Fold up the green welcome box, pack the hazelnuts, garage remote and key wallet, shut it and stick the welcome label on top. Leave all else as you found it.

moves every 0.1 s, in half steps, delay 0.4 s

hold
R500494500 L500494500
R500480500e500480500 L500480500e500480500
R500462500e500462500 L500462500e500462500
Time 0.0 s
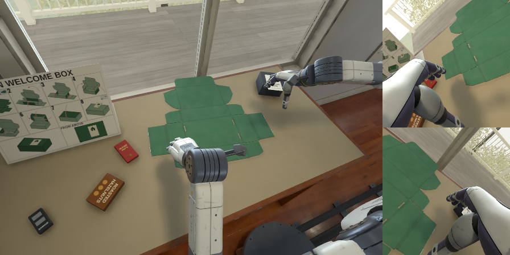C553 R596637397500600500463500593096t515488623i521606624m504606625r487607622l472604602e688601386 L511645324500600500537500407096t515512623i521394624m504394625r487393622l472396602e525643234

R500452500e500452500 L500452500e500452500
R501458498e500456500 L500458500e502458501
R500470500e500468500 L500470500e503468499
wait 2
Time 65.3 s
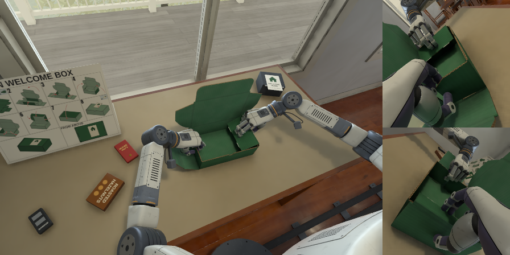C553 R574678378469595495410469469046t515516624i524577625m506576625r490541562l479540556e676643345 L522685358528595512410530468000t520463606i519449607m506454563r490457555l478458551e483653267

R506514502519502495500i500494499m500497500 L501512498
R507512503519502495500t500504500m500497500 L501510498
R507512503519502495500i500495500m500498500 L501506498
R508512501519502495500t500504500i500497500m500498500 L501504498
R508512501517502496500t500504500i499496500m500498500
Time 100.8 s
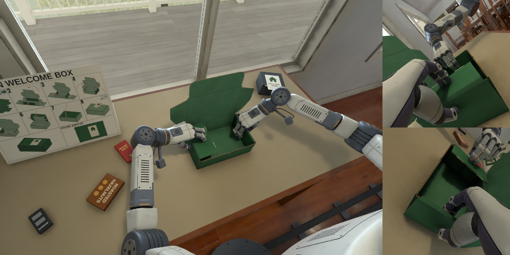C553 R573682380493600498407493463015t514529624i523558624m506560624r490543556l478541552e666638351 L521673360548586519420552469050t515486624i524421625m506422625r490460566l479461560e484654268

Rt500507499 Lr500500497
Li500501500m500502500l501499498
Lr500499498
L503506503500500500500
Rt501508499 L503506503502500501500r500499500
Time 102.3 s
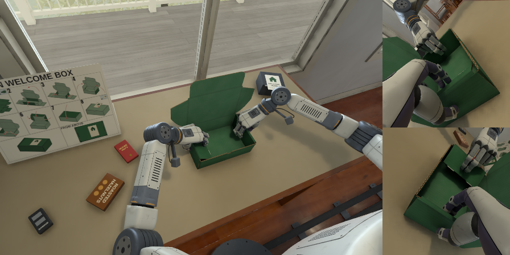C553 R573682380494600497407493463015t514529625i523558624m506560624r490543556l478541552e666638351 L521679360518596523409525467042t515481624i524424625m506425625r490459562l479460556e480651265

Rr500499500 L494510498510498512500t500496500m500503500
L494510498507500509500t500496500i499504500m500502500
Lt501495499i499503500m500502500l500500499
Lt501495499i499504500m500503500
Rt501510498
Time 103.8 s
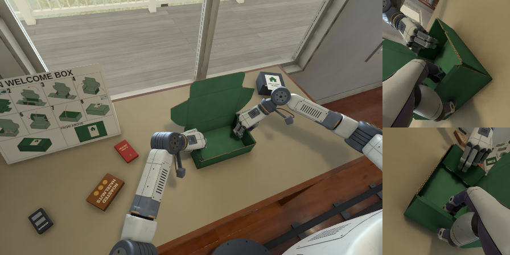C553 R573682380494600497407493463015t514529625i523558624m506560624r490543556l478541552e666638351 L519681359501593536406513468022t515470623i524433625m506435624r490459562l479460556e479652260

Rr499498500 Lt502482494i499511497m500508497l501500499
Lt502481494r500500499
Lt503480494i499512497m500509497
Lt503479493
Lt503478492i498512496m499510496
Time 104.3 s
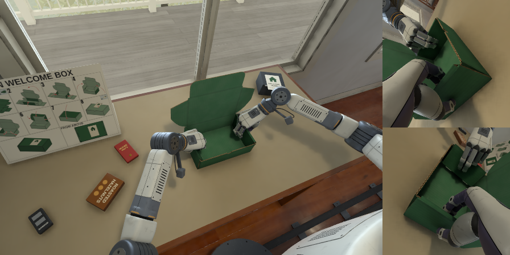C553 R573682380494600497407493463015t514529625i523558624m506560624r490543556l478541552e666638351 L519681359501593536406513468019t515469623i524434625m506436624r490458561l478460555e479652260

hold
Rt501512497 Lt503477491i498513495m500510495r500500499l500499499
Lt503476491m500511495
Rr501499501 L501504503499498502500t504475490i498514496
L503504503497496507500
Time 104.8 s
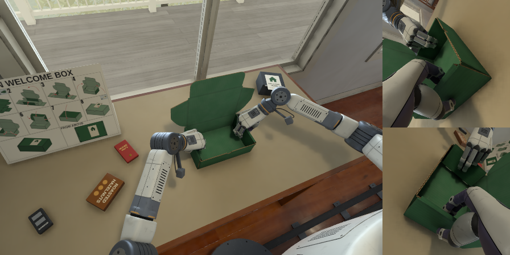C553 R573682380494600498407494463016t513529625i523558624m506560624r489543556l478541552e666638351 L519681359501593536406513468017t515468623i524435625m506437625r490458560l479460554e478652259

L505502504492494514500t504473489i498515495m499512494r500500499
L504502506491494518500
Rt501513497 L506502507490492520500t505472488m499512494l500500499
Rr500498501 L507502505492492521500
L507502505493492519500t505470487i497514495m500512495
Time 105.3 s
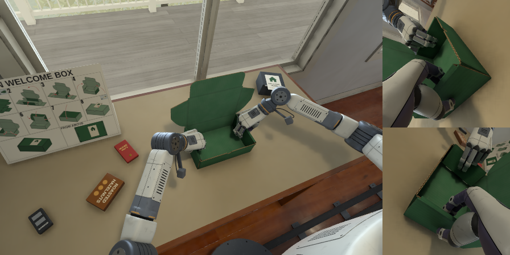C553 R573682380494600498407494463015t514529625i523558624m506560624r490543556l478541552e666638351 L519682359497594535406509466015t515467623i524436625m506438624r490458559l479459553e478651260

L505502504494494515500t506467484i497516494m500514494r500499499
hold
L504500501501502496500t507466484i497515495m499514494l500499499
L504500501508506486500t507466483i497514494
L504502501510508480500i498514494m498514493r499500499
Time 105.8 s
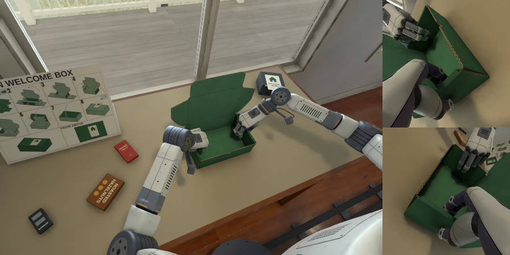C553 R573682380494600498407494463015t514529625i523558624m506560624r490543556l478541552e666638351 L519682359479594528409492460011t514466623i524440624m506440623r490458558l478459552e479649265

L503502503510508480500t507466481i498515493
Rr499499501 L503500503510508480500
L503500503508508479500
Rt501514497 L505500504500506478500
L505500504488504480500
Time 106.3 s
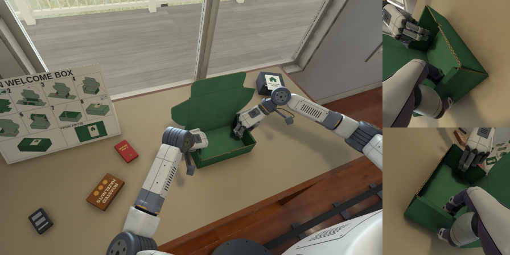C553 R574682380494600498407494463015t514529625i523558624m506560624r490543556l478541552e667638351 L518682359486594532407499463006t514463622i523442624m506443623r490457557l478458552e478650262

Rr500499501 L506500507477502482500
L506500507470502484500
L506502507466500483500
L507504505468500483500t508464481i499513495
Rr501499501 L505508504475500488500
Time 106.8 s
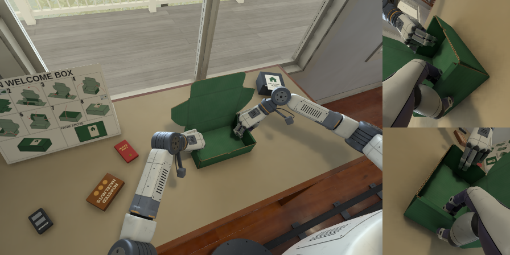C553 R574682380494600498407494463015t514529625i523558624m506560624r489543556l478541552e667638351 L518682359501595531406512467006t514463622i522443624m505443623r489457556l478458551e478650262

L504512501482500491500t509462479i499510495r500500501
Rt501514496 L504516501486500492500i499510495m500510494
L504518501488500493500
hold
Rt501514496 L502520501490498494500t510461478i499509496
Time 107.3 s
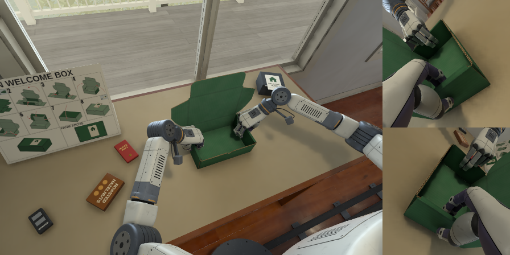C553 R574682380494600498407494463015t514529625i523558624m506560624r490543556l478541552e667638351 L519681359509599512407513465005t513466623i522445623m505445623r489457555l478458551e480648269

hold
Rr500498501
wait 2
L502522501t509467484i499506497m499506496
Lt509471488i500503499m499504498
L502526501t509474489i500502499m500503498
Rr500498500 L502530501t505477491i500504498
L502534501t505478492i499503499
L502536501t505479492m500503498
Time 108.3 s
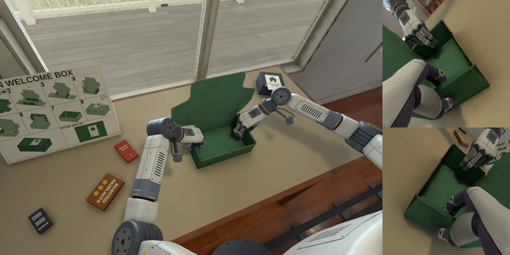C553 R574682380494600498407494463015t514529625i523558624m506560624r490543556l478541552e666638351 L519681359510599510407513465006t512466623i522445623m505445622r490456555l478458551e480648270

L502540501490500494500t505480492i500502499m500502499
Rr500499500 L502542501t505480493m500501500
L500544500t505480493
Rt502515495 Lt505481494i500500501
hold
hold
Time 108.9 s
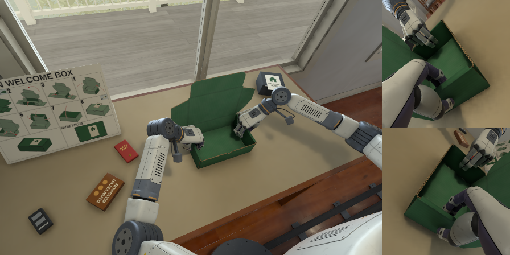C553 R574682380494600497407494463015t513529625i523558624m506560624r490543556l478541552e666638351 L519681359510599510407513465006t512468623i522447622m506447621r490456555l478458551e481648270

Li500501499
hold
Li500500499
Rt503515496r500498501
hold
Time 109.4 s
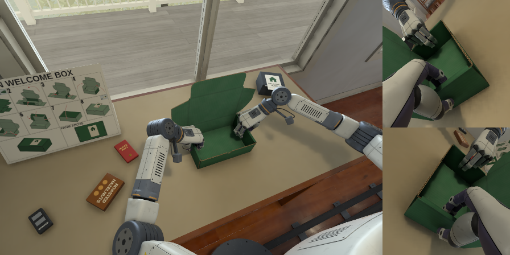C553 R574682380494600498407493463015t513529624i523558624m506560624r490543556l478541552e666638351 L519682359510599510407513465006t512467623i523446623m506446622r490456555l478458551e481648270

Lt505482494
hold
Lt502491498m500500499
L502542501t500500501m500501500
Rr500499501 L502542501489498496500t500501500i500499500m500499500
L500540500487498499500i500501500r500500501
L498538499i500501500
Rt503515497 L498538499489500502500i500501500r500500501
Lt500496499
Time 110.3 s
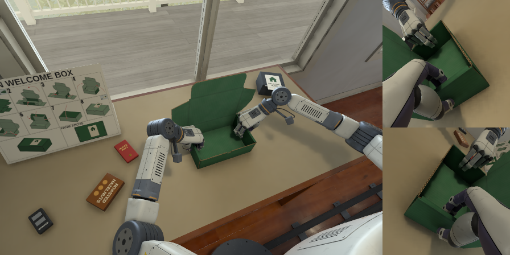C553 R574682380494600498407493463015t513529624i523558624m506560624r490543556l478541552e666638351 L520682359511599510407513465009t512470624i523446622m506447622r490457554l478458551e481648271

L498536499489500500500
L496536499t501495499
L496538499t501494499r500499503
Rr501498500 L496540499t501493498r499499504
L496542499
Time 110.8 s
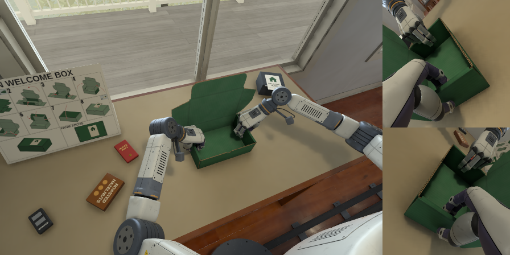C553 R574682380494600498407493463015t513530625i523558624m506560624r490543556l478541552e666638351 L520682359507599508407510465011t512472624i523447622m506445622r490457552l478458551e481648272

L496544499t501492498r499499505
Rt504514496
L494546498t501491498r500498505
L496548499t501490498r500498506
Rt504514495r500499500
L496550499t500490498r499498506
Lt500489498r499498506
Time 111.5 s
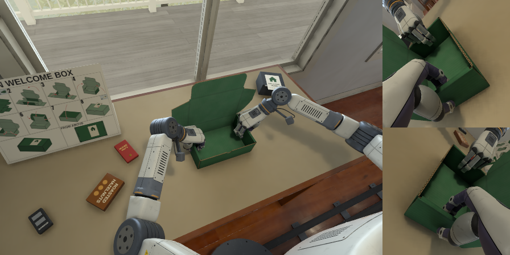C553 R574682380494600498407493463015t513530625i523558624m506560624r490543556l478541552e666638351 L520682359507599509407509465010t512471624i523447622m506445622r490457552l478458551e481648272

Lr499498507
Lt500489497r499497507
Rr499498501 Lt500489497r499497507
Rt504514496 Lr499497507
Lt500489496r500497508
hold
Lt500488496
Rt504515497r501499501 Lr499497507
Rt504508498i500507501m500506501r501498502l500499501 Lt500495498i500492501m500492501r499497508l500500501
